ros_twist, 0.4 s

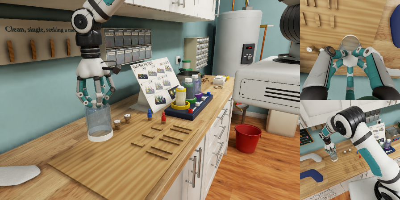R 564 347 208, 1 1 -100, 61 80 1, 34, tips 0 -24 145, 23 -8 145, 15 20 146, -15 21 146, -23 -9 146. Base. Camera 20 645 416, 66 -68 -33, -72 -69 -3

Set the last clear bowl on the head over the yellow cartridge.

twist: {linear: {x: -0.044, y: -0.222, z: 0.040}, angular: {x: 0.00, y: 0.01, z: -0.08}}
gripper: {position: 0.019}
thumb: {thumb_x: 0.000, thumb_y: 0.000, thumb_z: 0.000}
index: {index_x: 0.000, index_y: 0.000, index_z: 0.000}
middle: {middle_x: 0.000, middle_y: 0.000, middle_z: 0.000}
ring: {ring_x: 0.000, ring_y: 0.000, ring_z: 0.000}
little: {little_x: 0.000, little_y: 0.000, little_z: 0.000}
cmd_vel: {linear: {x: 0.000, y: 0.000}, angular: {z: 0.000}}
